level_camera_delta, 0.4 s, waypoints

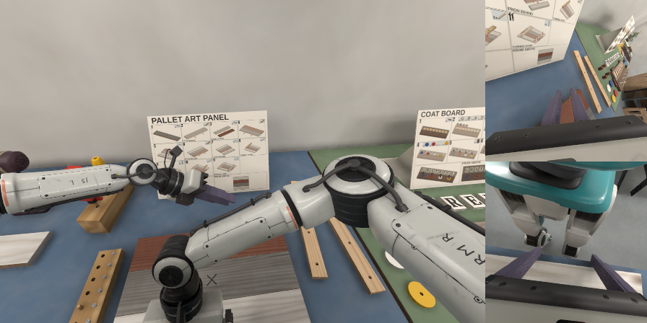R -92 556 23, 5 89 -45, -99 0 -12, 128. L -44 472 379, 73 64 21, 68 -69 -25, 22. Base. Head 0 40. Camera 575, 0 64 77, 100 0 0

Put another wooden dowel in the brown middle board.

R500500500 L481484481536505467500 B500500500 E500500
